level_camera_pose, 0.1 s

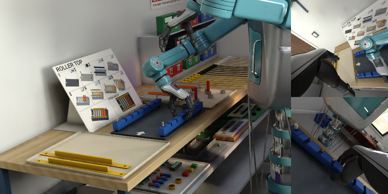R 98 581 1842, 0 100 3, 87 1 -49, 40, tips 15 21 125, 21 75 126, 5 75 126. L 99 287 1713, 0 100 0, 100 0 0, 96, tips 15 12 123, 21 -106 124, 4 -106 125. Base. Camera 623, -2 26 97, 100 8 0
R524645710500600503587501451040t500500500i500500500m500500500 L525572678500600500600500500096t500500500i500500500m500500500 B500500500

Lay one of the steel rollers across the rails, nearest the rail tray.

R524640711500600503587501450038i500499500m500499500
